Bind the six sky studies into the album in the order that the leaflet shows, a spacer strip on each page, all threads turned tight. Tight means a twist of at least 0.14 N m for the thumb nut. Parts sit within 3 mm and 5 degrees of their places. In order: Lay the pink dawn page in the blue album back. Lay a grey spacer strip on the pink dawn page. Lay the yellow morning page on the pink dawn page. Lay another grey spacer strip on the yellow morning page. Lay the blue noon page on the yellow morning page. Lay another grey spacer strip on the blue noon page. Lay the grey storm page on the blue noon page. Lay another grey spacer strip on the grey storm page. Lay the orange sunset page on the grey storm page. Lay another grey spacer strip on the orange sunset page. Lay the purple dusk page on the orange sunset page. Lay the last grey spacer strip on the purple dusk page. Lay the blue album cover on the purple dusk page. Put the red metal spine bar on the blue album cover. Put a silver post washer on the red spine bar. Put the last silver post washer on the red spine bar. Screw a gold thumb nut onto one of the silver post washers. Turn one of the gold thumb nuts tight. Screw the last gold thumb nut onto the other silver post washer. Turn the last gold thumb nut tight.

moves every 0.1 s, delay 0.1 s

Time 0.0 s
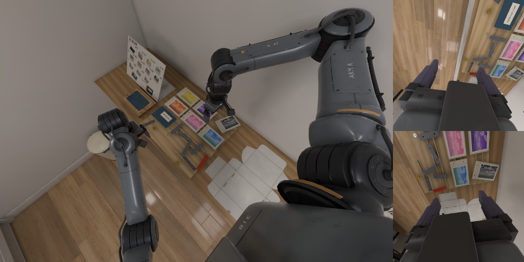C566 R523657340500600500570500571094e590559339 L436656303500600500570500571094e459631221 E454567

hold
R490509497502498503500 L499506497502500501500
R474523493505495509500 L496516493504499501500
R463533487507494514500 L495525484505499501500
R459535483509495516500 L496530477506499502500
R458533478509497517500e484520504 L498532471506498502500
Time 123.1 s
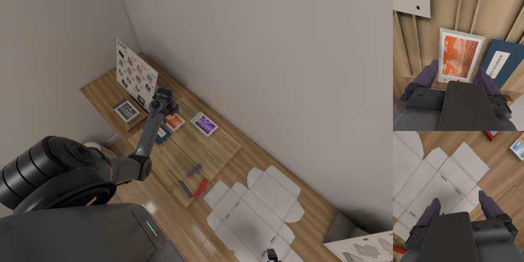C566 R577687184533594503515498401094e485635130 L459704365500600500429500430094e439651276 E547566

L500500500
hold
hold
hold
L501508500498499503500
L502515501496499505500
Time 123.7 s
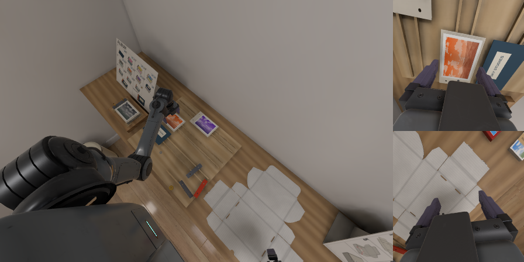C566 R577687184533594503515498401094e485635130 L460705364500600499429500430094e440650276 E547566

L501514501497499503500
L500509501
L500507499
L500506499
L499503499
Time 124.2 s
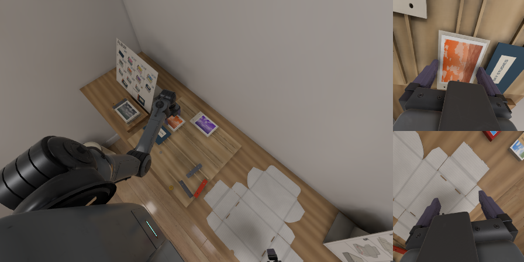C566 R577687184533594503514498401094e485635130 L460711365496600496430494429094e438650280 E547566

L498501499
L498501499501500499500
L499502499502500498500
L500502499503500498500
L500502499503500498500
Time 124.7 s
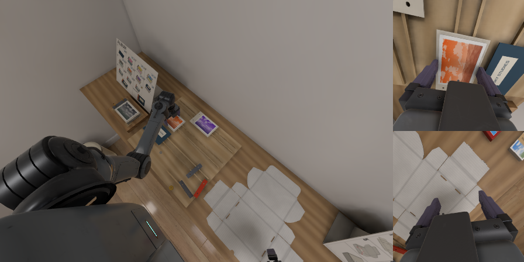C566 R577687184533594503514498401094e485635130 L460712364498600498430497429094e438650278 E547566

hold
L499501500500500499500
hold
L500500500500500500488
hold
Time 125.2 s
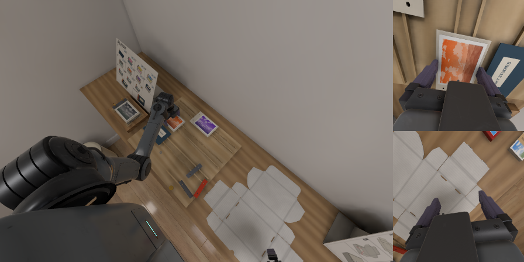C566 R577687184533594503515498401094e485635130 L459712364500600500429500429094e439651276 E547566

hold
hold
hold
hold
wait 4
L500492499
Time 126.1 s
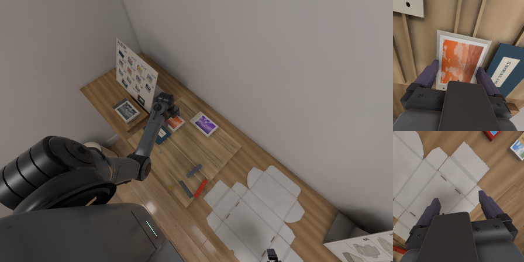C566 R577687184533594503514498401094e485635130 L460712364500600500429500429091e438651276 E547566

L499483498
L491474494
L481469488
L465474480e495503477
L453482476e493503473
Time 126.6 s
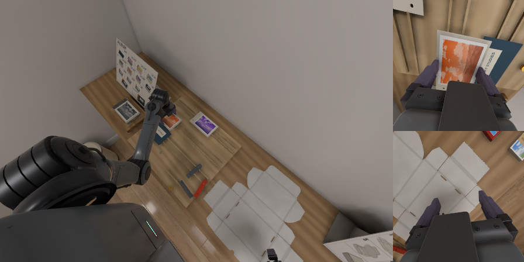C566 R578687187533594503515498401094e486635132 L454700362500600501430501429091e439651274 E547566

L445485488
L442484505
L441483519
L440484524
L440489525
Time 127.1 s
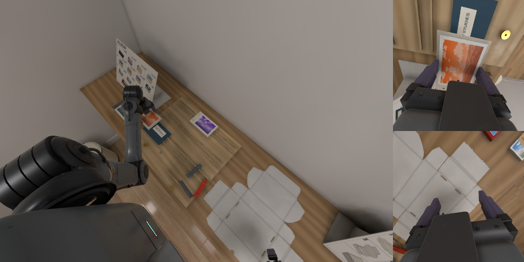C566 R577687185533594503515498401094e485635130 L423692360500600500429500429091e436652270 E547566

L440494525
L442498525
L446500524
L458505519
L472510513
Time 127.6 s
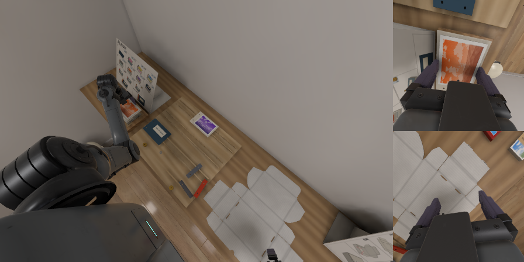C566 R577687185533594503515498401094e484635130 L392690374500600500429500429091e426646289 E547566

L486511507
L494509503
L498508501
L499507500
L500504500
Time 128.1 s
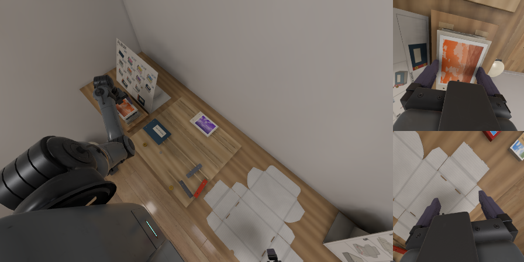C566 R577687184533594503514498401094e485635130 L386695376500600500429500429091e421644293 E547566

hold
hold
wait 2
L500509500
L500517500
L500515500
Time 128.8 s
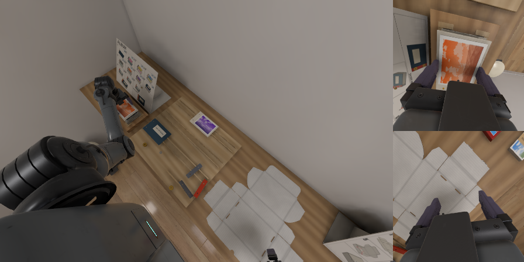C566 R577687184533594503514498401094e485635130 L386697377500600500429500429091e421644293 E547566

L500510501501500500510
L500505501
L499502500500500500500
hold
L500500500
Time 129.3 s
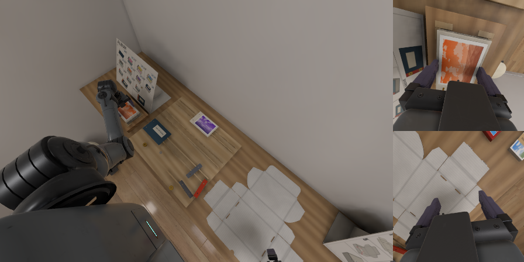C566 R577687184533594503514498401094e485635130 L386702377500600500429500429094e420644293 E547566

hold
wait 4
L500485499500500500460
L502471497500500500460
L511471491500496500460
L522479480499492500500
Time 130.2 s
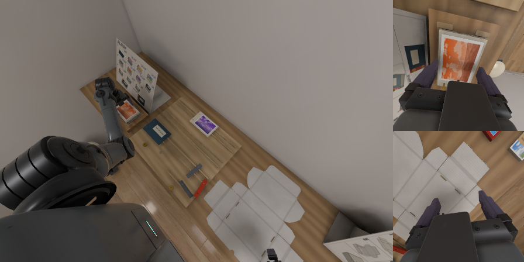C566 R577687184533594503514498401094e485635130 L386698376500600501429500429094e421644293 E547566

L535490468499489500460
L544499460499485499466e522515455
L548504456499483499500
L549505456499482499500
L550507457499480499500
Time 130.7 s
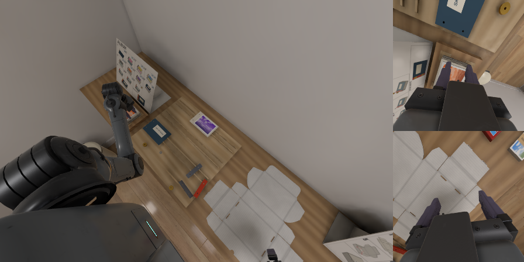C566 R577687184533594503514498401094e485635130 L403690361500600500445500417036e432651273 E547566

L550509458499479499500
L550510457500479499500
L550509458500479499500
L551509458499479499500
L550509459499478499500e479491462
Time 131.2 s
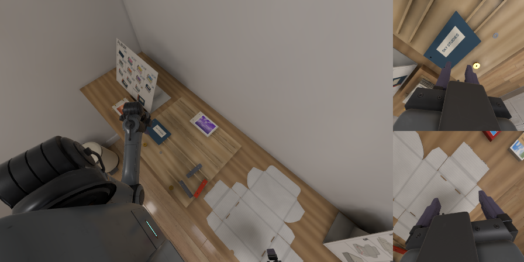C566 R577687184533594503514498401094e485635130 L432694335501600501484501401036e435651245 E547566

L550509458500478498500e469490470
L550509458500479498500
L550509459500479499500
L551509459500479499500
L550509458500480498500
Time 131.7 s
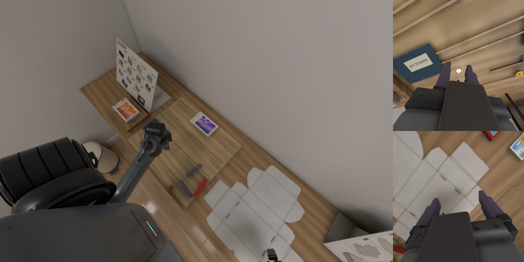C566 R577687184533594503514498401094e485635130 L460699313502600501524501403036e417646232 E547566

L550509458500481498500
L550509458499483499500
L547508461499485499500
L538506468500488499500
L528505476500491499500
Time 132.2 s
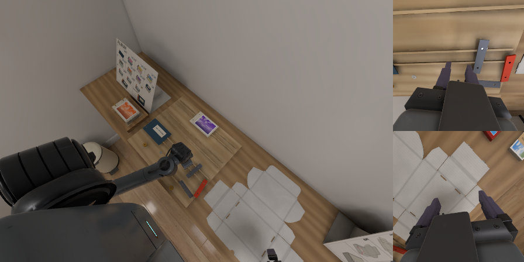C566 R577687184533594503514498401094e485635130 L487703290503600503556501417036e404646251 E547566

L518504485500494500500
L511503491
hold
L501500499
hold
